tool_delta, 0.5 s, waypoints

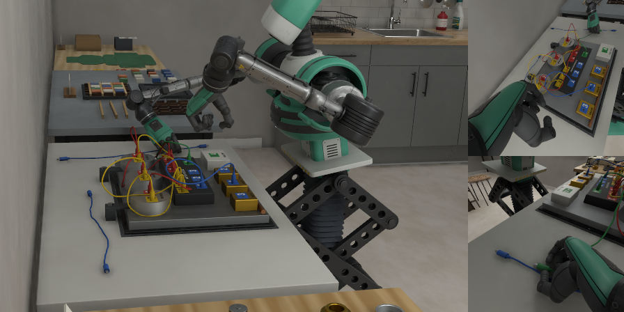R -167 681 2295, 43 85 30, 47 7 -88, 7, tips 17 31 106, 18 63 108, 7 43 74, -10 40 65, -21 39 60. L -24 419 1588, 37 90 23, 86 -25 -44, 12, tips 17 -28 106, 18 -66 107, 7 -44 74, -10 -40 66, -21 -39 60. Base. Camera 680, 1 29 96, 100 -4 0

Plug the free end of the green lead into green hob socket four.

R501500499500501500501t500500500i500500500m500500500r500500501l500500500 L500499500500500500501t500501500i500499500m500500500r500500500l500500500 B500500500
